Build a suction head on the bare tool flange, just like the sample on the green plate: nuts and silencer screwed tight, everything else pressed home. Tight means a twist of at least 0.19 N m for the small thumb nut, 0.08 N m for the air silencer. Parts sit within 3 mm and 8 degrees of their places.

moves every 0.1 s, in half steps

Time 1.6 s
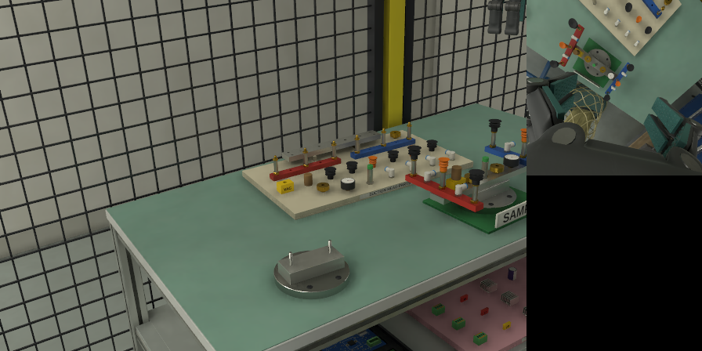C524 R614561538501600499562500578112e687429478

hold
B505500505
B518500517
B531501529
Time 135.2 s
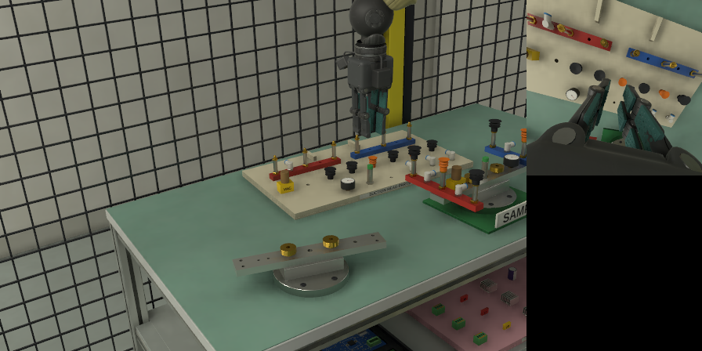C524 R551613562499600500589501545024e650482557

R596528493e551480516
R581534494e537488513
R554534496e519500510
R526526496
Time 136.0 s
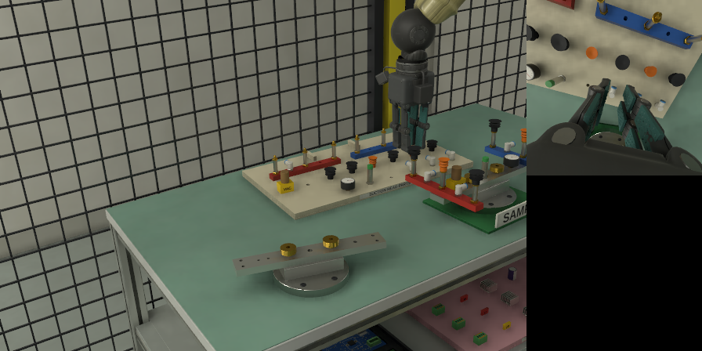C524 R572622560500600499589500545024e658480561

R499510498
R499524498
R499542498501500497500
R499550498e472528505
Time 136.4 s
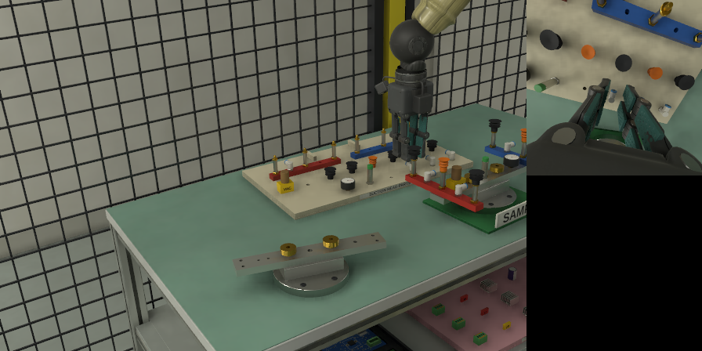C524 R572627560501600500589499545024e655482560

R499542496500498500500
R501530497
hold
R500502500
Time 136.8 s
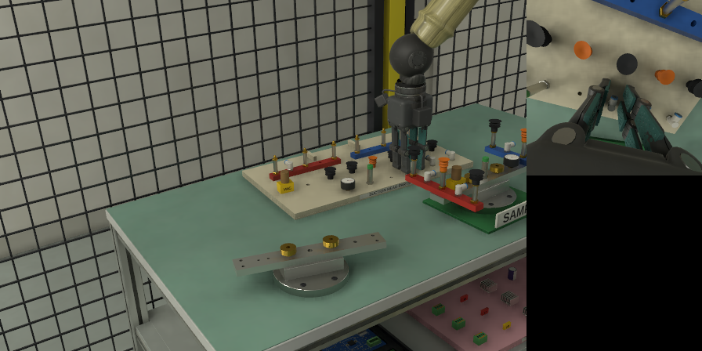C524 R572634560501600499589499546024e652486561

hold
R500500500500500500475
hold
hold
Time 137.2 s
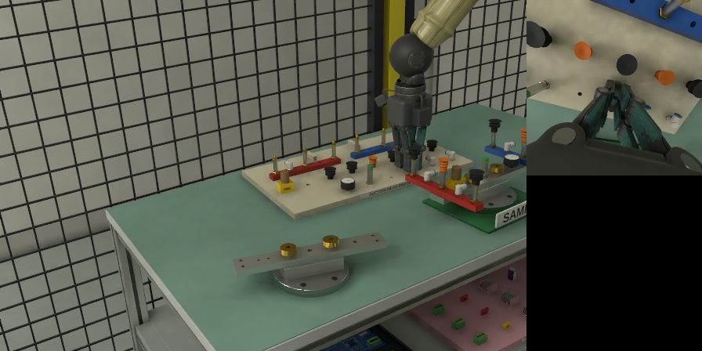C524 R572634560501600499589499546010e652487562

hold
hold
hold
R500486500
R497468499
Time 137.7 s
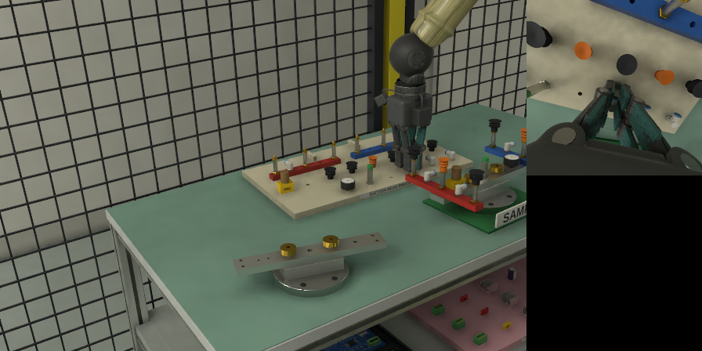C524 R572634560501600499589499546010e653486561

R484446502
R464430507e512482493
R437432516e496496495
R419446523e474512493
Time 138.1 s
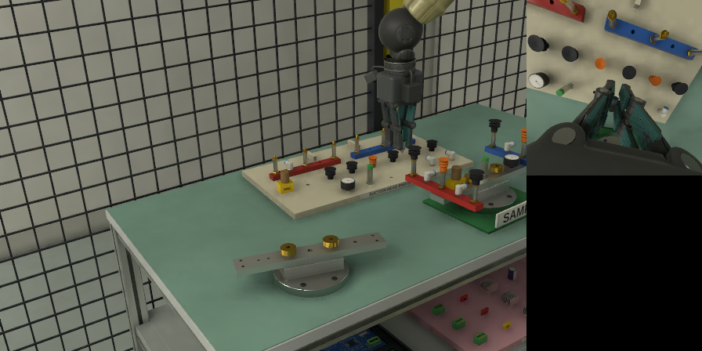C524 R564620562501600499589500546010e654482560

R405462526500502500500e457524489
R402474525e448534488
R400482524e439542487
R399492527e434550485
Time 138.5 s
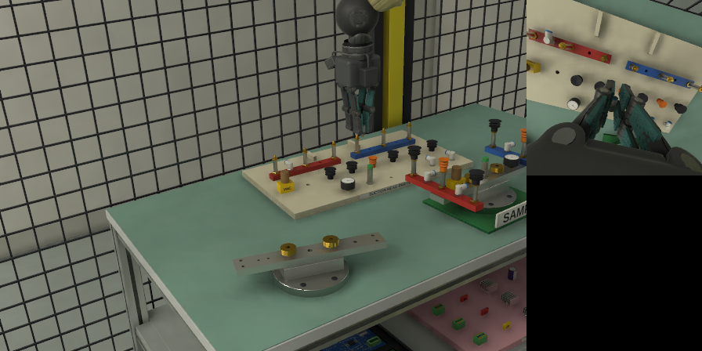C524 R546614567501600499589499545010e643490558

R401512526e429560483
R408528523e431568482
R437548516e446564489
R467560509
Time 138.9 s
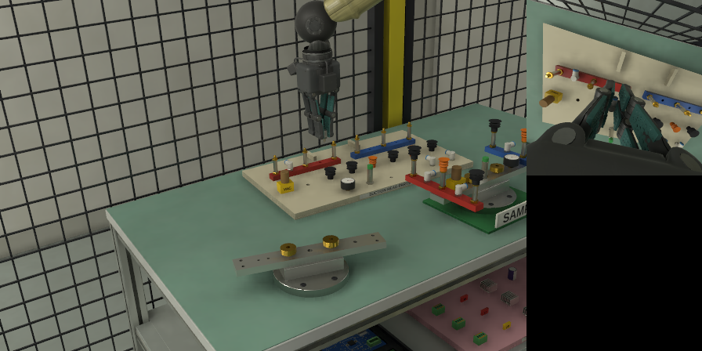C524 R525619572502600499589499545010e629504554

R489552504
R498538501
R502520499
hold
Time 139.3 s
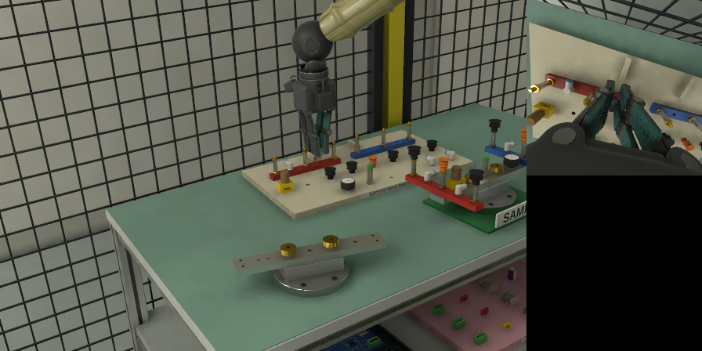C524 R523627573501600499589499545010e626509554

hold
hold
R500508500
R500514500501502502500
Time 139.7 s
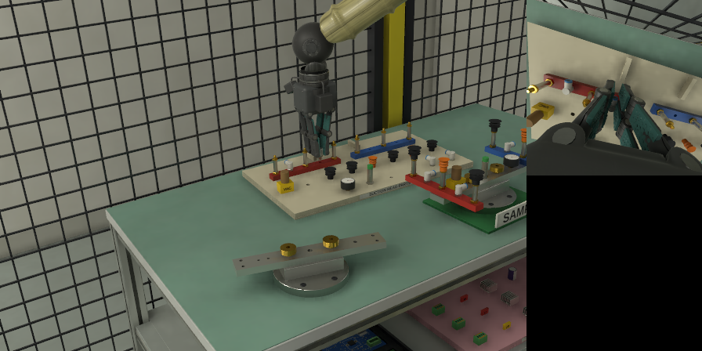C524 R523629573501600499589500545010e625510554

R500518500
R500516500
R500516500
R500518500
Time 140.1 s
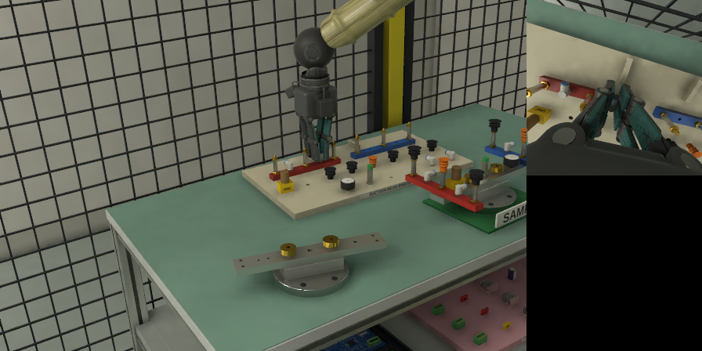C524 R523631573500600499590500544010e625511554

R500516500
hold
hold
R500504500
R500500500502500499514
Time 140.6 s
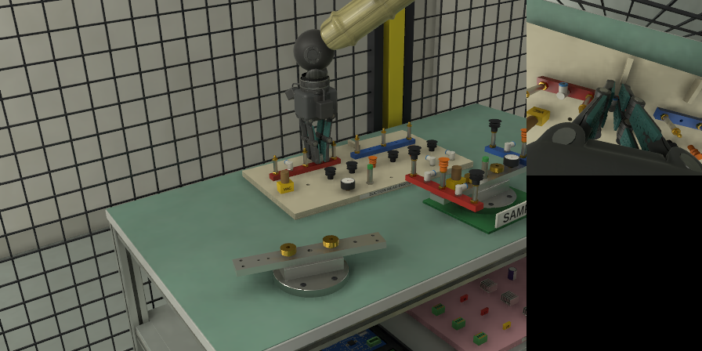C524 R523632573500600499590500544010e625512554

R500500500502500499510
hold
hold
R500494500
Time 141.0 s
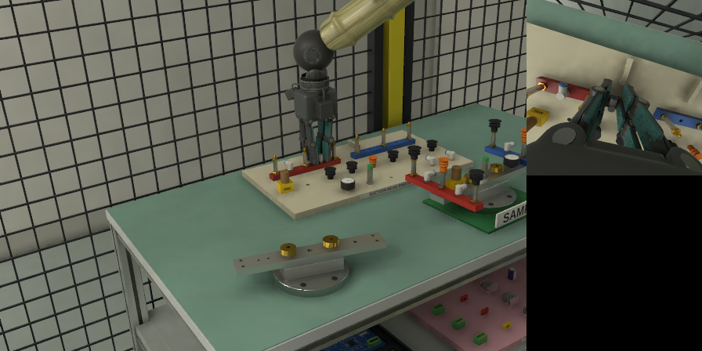C524 R523632573500600500590500544020e624511554

R500484500
R502468499e513486506
R507446497
R518430497498500501503
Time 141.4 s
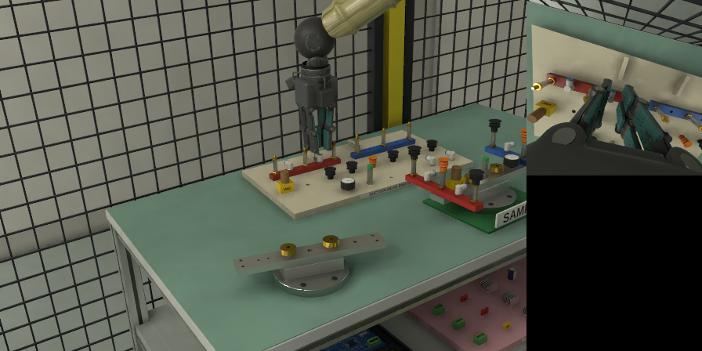C524 R524625573500600500590500544020e627507554

R548432492
R581450488
R601470489e580432523
R607486488e583442526
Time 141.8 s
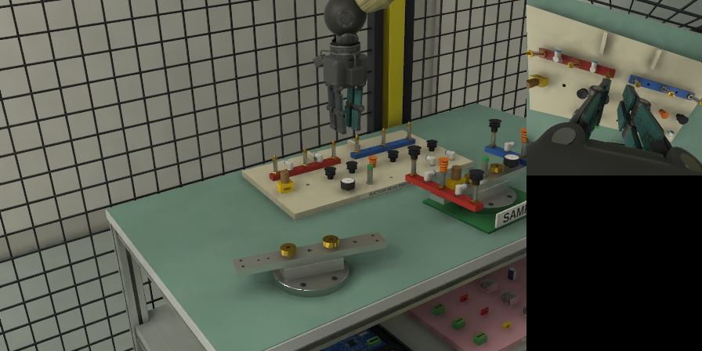C524 R542614571499600500590501544023e641492557

R611498487e580450523
R613504486e576456518
R612510484e572462515
R608516486e568468514
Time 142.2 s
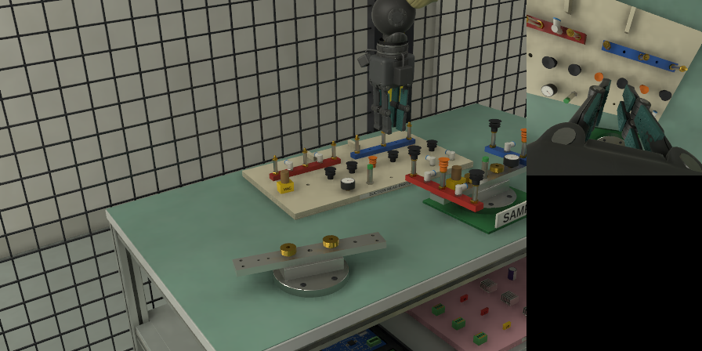C524 R566615568499600500590501544023e658482561

R603524488e561476513
R593530490e549484511
R565530492e529494508
R535524495e510502505
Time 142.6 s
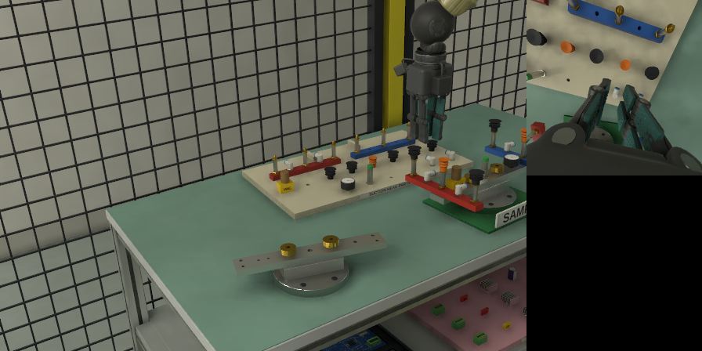C524 R583621566499600500590501544023e669478564

R514514497e501504504
hold
R500500500
hold
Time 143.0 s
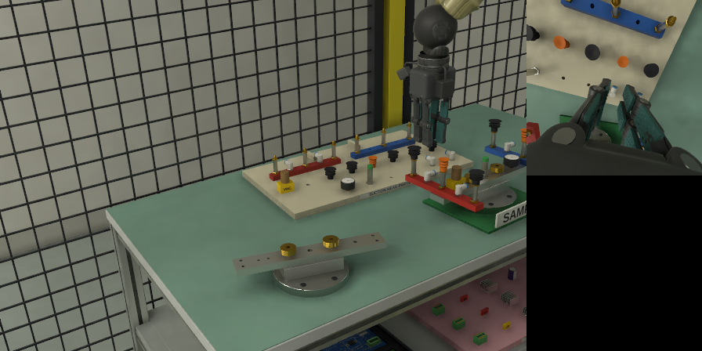C524 R584622566500600499590500544023e669478564

R499502498
R499510498
R500524500502498499500
R499542503
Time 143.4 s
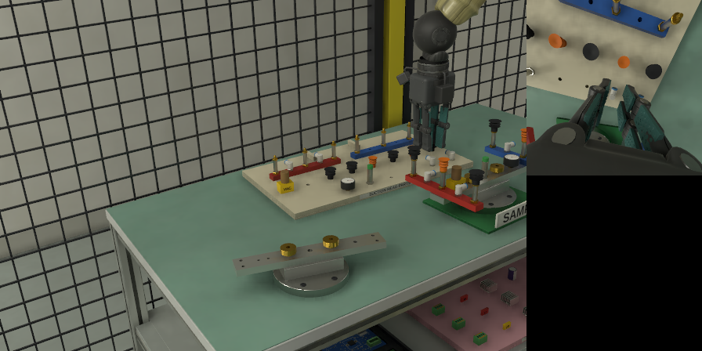C524 R584626566500600500589500545023e667479564

R498552501499498498500e473530508
R499544498e480528510
R502528499e487518505
R502512499e494506500
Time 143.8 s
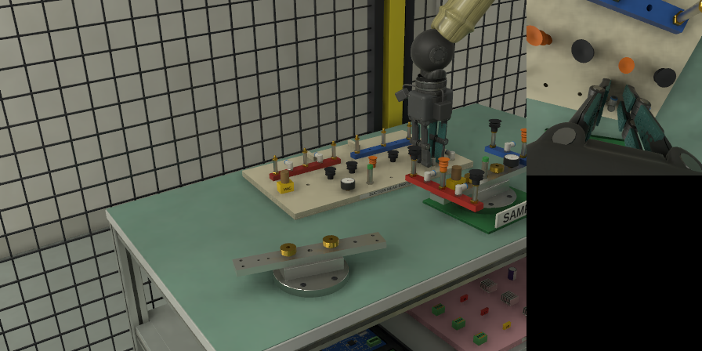C524 R584634566501600499589499545023e662484566

R499502498e498502501
hold
R499500498500500500476
hold
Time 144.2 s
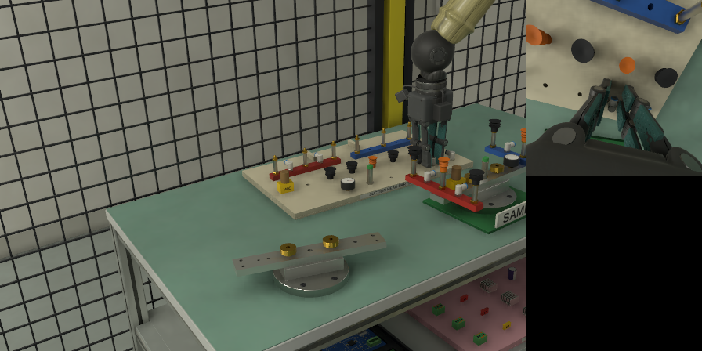C524 R584634566501600500589499545021e662485566

hold
hold
hold
hold
R500488500
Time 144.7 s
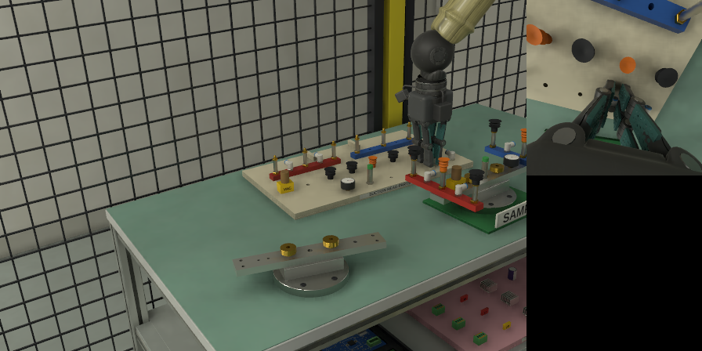C524 R584634566501600499589499545010e662485566

R498472501
R491450505
R482434514e527480498
R460432529e518492502
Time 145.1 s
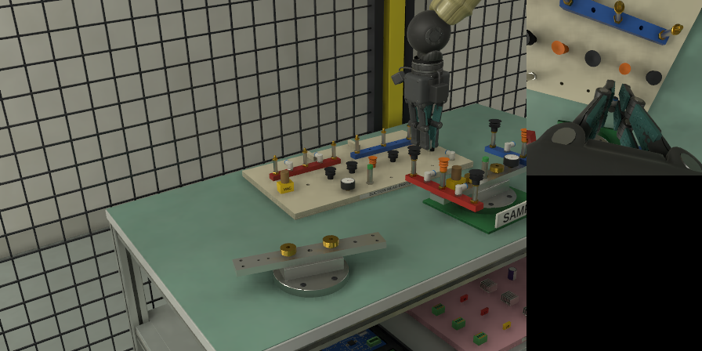C524 R582625568501600500589499546010e666481565

R441442542e499506503
R429462549e478520504
R424480553e463532504
R421500556e452542504
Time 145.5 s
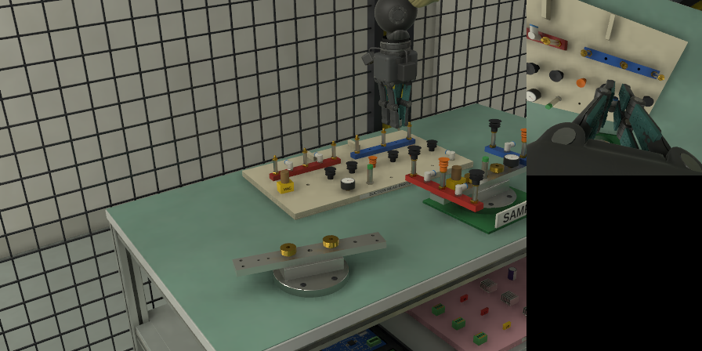C524 R566615580502600499589499546010e662485566

R424520553e446552504
R439542541503500503500e448554505
R458556529e457554506
R478548515
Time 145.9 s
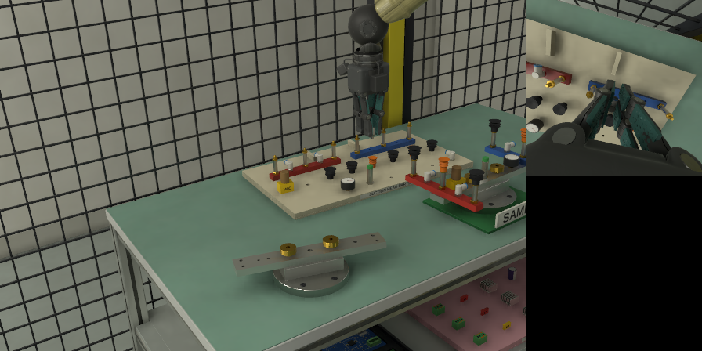C524 R554623587501600500589499545010e651497567

R493532505
R499514498
hold
hold
